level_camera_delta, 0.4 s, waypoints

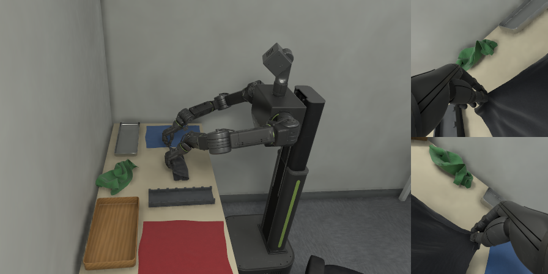R -147 999 1518, -3 99 -14, -99 -5 -14, 0, tips 13 32 105, 19 43 106, 3 39 105, -11 38 102, -23 40 92. L -112 991 1313, -6 100 5, 99 5 14, 0, tips 13 -37 105, 18 -44 106, 3 -36 105, -11 -38 102, -23 -40 92. Base. Camera 1069, 4 52 85, 100 -7 0

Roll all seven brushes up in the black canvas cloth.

R486512498500500500500t501515495i498491497m500497499l500500500 L486510498500500500500t503473488i499518492m502505497l500499500 B500500500
